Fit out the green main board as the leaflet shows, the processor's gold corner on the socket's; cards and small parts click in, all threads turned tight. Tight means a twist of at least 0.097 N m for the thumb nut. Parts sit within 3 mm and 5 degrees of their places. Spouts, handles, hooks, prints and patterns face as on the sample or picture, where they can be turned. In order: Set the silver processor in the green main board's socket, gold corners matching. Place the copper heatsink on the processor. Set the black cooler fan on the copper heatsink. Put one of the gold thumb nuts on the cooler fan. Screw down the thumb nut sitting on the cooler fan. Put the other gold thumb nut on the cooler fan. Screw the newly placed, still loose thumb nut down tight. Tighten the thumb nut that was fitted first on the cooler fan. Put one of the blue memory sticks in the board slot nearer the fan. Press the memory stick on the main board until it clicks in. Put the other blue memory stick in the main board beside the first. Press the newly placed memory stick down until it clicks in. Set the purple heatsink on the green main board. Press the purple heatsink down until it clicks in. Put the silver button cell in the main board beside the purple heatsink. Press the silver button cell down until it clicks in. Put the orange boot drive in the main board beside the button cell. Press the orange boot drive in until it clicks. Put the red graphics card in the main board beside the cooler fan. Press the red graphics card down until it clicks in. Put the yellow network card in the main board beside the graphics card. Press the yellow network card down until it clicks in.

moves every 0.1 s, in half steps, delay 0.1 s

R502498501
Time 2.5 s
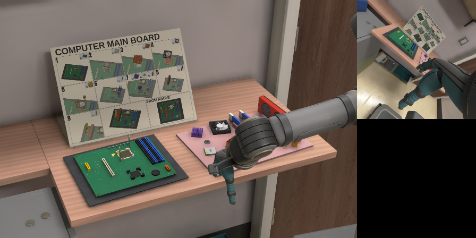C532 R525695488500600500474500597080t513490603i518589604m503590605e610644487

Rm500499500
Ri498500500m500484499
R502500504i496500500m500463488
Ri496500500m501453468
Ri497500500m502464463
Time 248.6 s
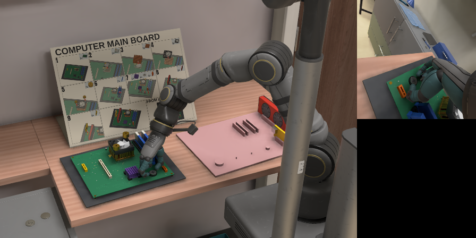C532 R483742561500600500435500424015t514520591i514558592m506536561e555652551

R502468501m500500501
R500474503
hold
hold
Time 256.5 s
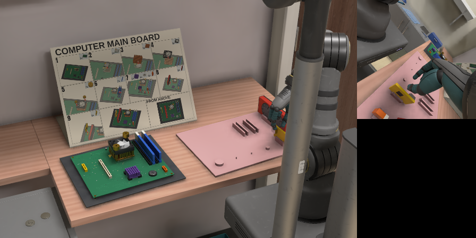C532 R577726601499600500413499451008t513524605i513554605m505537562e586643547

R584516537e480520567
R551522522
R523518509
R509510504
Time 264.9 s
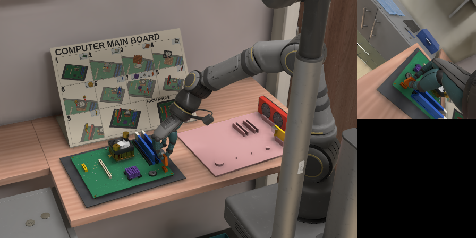C532 R491730566499600500410499456000t513532604i514548605m505537554e572645545

R506506502499510512500
R506506502499508512500
R504508501
R503508502
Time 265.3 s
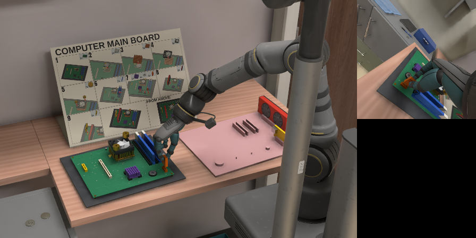C532 R492731566494600499409494460000t513532604i514548605m505537554e574644545

R500508503
R500510503
R502510501
R502508501
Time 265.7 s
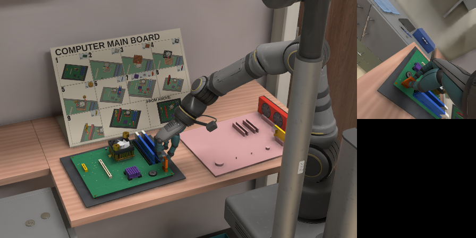C532 R492733566493600499408493461000t513532604i514548605m505537554e573644545

hold
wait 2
Rt501504499i500497499
Rt500499500i500499500
Ri500501500
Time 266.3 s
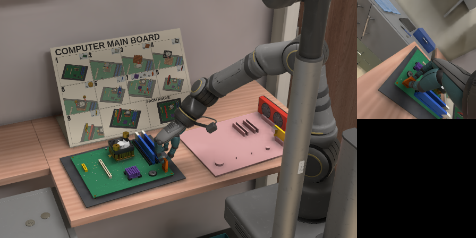C532 R492734566493600499408493461000t513532605i514548605m505537554e573644545

Rt500498500i500502500
Rt500498500i500503500
Rt500497500i500503500
Rt500495500i499504500m500500502
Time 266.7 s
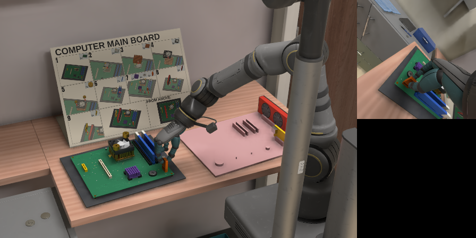C532 R492734566493600499408493461002t513529605i514550605m505537554e573645545

Rm500500504
Rm500500503
Rm500498504
R502494501m500499503
R502484501m500499503
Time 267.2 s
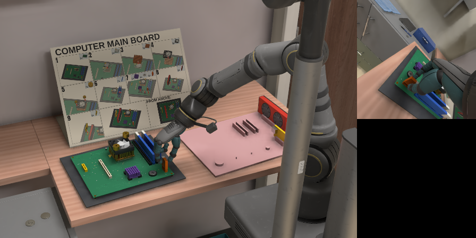C532 R492734566493600499408493461007t513525605i513554605m505536558e573645545

R502474501
R502468501m500501501
R502472501m500501501
R500482503m500501501
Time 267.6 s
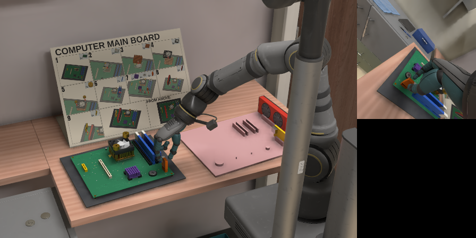C532 R492731566493600499408493461007t513525605i513554605m505535561e574644544

Rm500501501
Rm500501501
R502498501
hold
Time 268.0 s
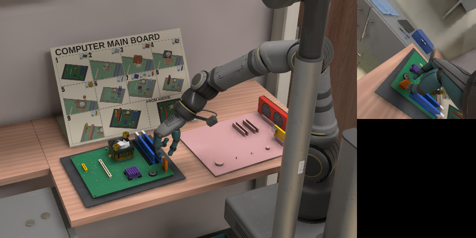C532 R492728566493600499408493461008t513525605i513554605m505537562e575644544

Rt500503500i500498500
R502500501500500497500t500506500i500496500
R499502502499500494500i500496500
R499502502500500493500t500505500i501495500
R499504502501500491500t500505500i501495500
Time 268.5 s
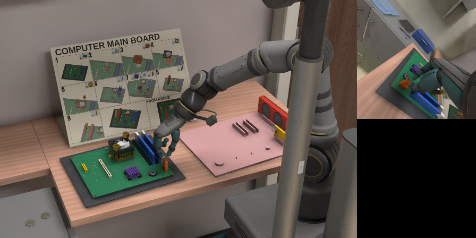C532 R492729566494600499408494461001t513530605i513551605m505537562e575644544

R499502502501500491500t500505500i501495500
R499504502501500491500t500505500i500495500
R500504500i500495500
R502506501t500505499i500496499
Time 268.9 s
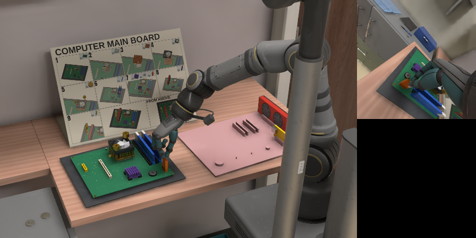C532 R492729566499600500408499461000t513535605i514546606m505537562e574644544

R502506501t501509497i502491497m500500497
R502506501t500505499i500496499
R502508501t500504499i500498500m500500498
R502508501t500503499i500499500m500500501
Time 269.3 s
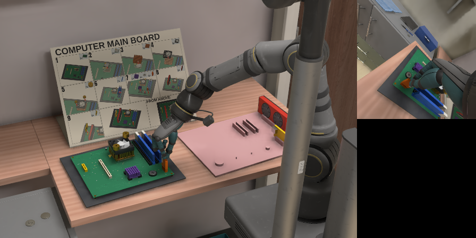C532 R492730566500600500408500461000t512534605i514543605m505537560e573644545

R502508501t501506498i501496499
Rt501512497i501491497m500500499
Rm500500497
hold
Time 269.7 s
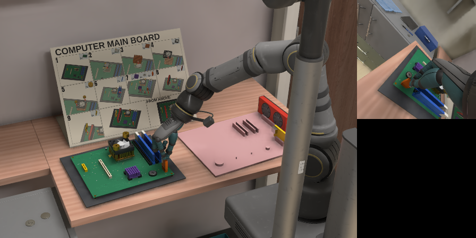C532 R492731566500600500408500461000t512535605i514543605m505537560e573644545

Rm500500497
hold
Rm500500497
R500504503
R500498503
R500492503
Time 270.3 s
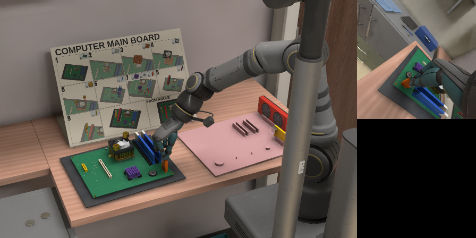C532 R492731566500600500408500461000t512535606i514543605m505537555e573644545

R500486503
R502480501t501502499i500499500m500500501
R502480501m500500504
Rm500500505
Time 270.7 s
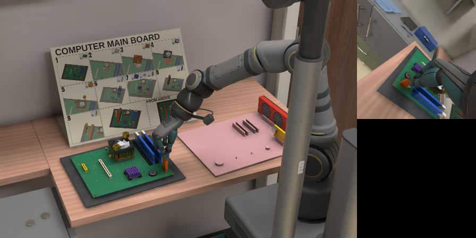C532 R492729566500600500408500461000t512535606i514543605m505537555e574644544

Rt501506498i501496499m500500505
Ri501495499
Rm500500501
hold
hold
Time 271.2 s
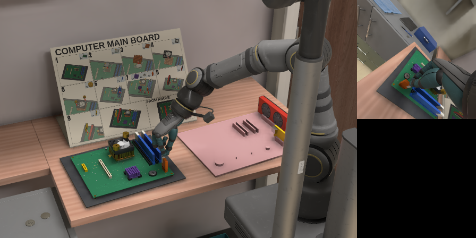C532 R492728566500600500408500461000t512535605i514544606m505537560e574644544

hold
Rt501504498
Ri501496498m500500499
hold
R502496501t501505498i501496498
R502486501t501500499i499500500
R505472504t500490500i498510501m500500502
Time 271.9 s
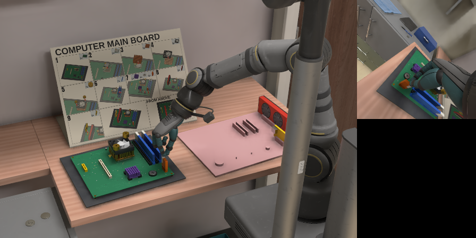C532 R492728566500600500408500461000t512535604i515544605m505537560e574644544

R526464522t500483500i498517500m500500503
R555462543t500484500i499516500
R586470568500498500500
R606480582
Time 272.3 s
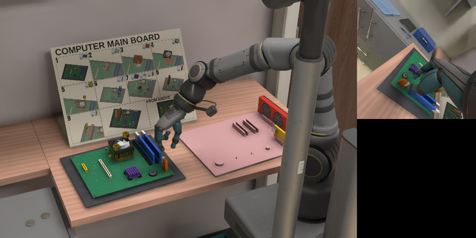C532 R495723568500600500408500461013t513522604i513557606m506537562e578643543

R615490589498496499500
R619496592498496499500
R620496593
R620496593500496500500
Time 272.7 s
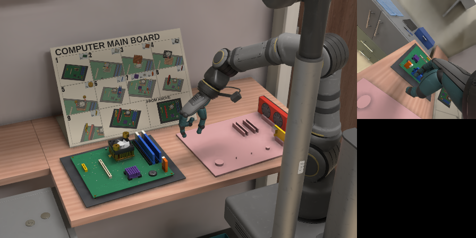C532 R513720582500600500409500459019t513517604i513562606m505537562e583643542

R620496593
R620498593501496498500
R620498593501496498500
R620496593
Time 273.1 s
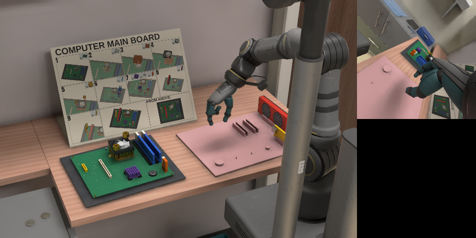C532 R532720597499600500409499457019t513517604i513562606m505537562e583643545

R620496593498496499500
R619496592498496499500e472520572
R619498592e474528580
R617498591501496498500
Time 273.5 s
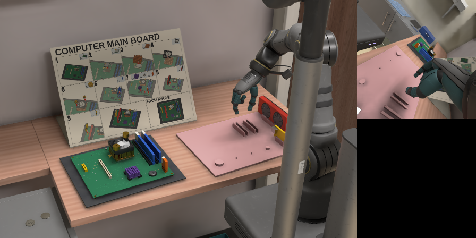C532 R551719612500600499411499455019t513517604i513562606m505537562e580645554

R614502588
R605508580
R578516560500498500500
R549524538
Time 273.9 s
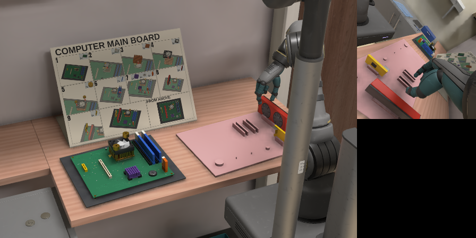C532 R570719627500600500411500454019t513517604i513562606m505537562e577651568

R521520518
hold
R502504501
hold
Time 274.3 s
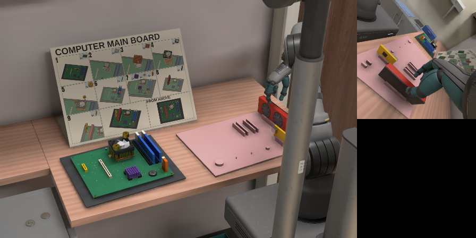C532 R576722631500600499412500453019t513517604i513562606m505537562e578655574

hold
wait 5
R498506499
R498512499
R498524499500502500500
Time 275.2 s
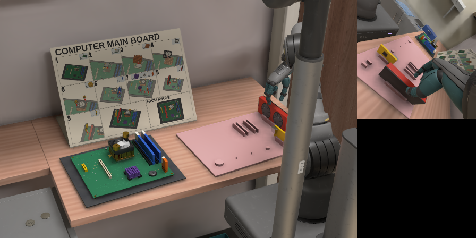C532 R576723631500600500412500453019t513517604i513562606m505537562e578655574

R497532500
R500534500
R500526500
R500516500
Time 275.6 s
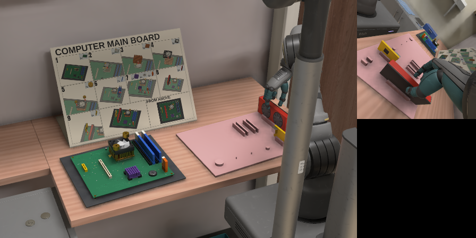C532 R576728631500600500411500454019t513517604i513562606m505537562e578656575

R500506500
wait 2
Rt500503500i500496499
Rt500505500i500494499
Ri500495500
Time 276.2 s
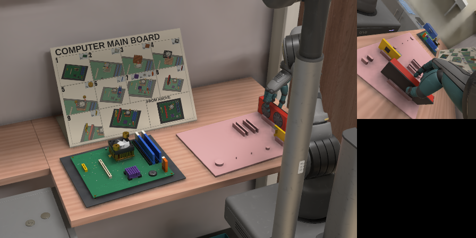C532 R576729631500600500411500454019t513517604i513561605m505537562e578656576

Rt500504500i500496500
Rt500503500i500497500
Rt500503500i500496500
Rt500504500i500496500
